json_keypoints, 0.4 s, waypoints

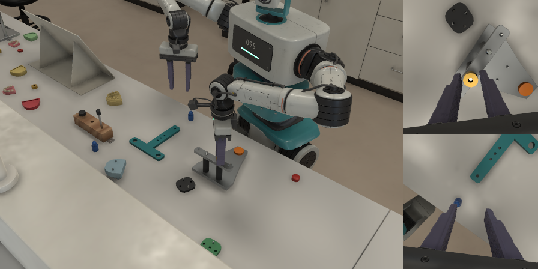R 321 -179 168, 0 0 -100, 72 -70 0, 49. L 389 175 116, 0 0 -100, -52 -85 0, 32. Base. Camera 969 930 966, -44 -65 -62, -83 55 1
{"right": {"points": [320.7, -179.1, 288.2, 295.9, -155.0, 168.2, 345.4, -203.2, 168.1]}, "left": {"points": [389.0, 175.0, 235.9, 375.0, 152.7, 116.0, 402.1, 197.3, 115.8]}, "base": [0.0, 0.0, 0.000]}

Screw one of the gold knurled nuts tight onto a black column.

{"right": {"points": [320.8, -179.1, 288.1, 296.0, -155.0, 168.1, 345.5, -203.2, 168.1]}, "left": {"points": [388.4, 175.9, 235.8, 397.3, 151.3, 115.8, 378.9, 200.1, 115.8]}}
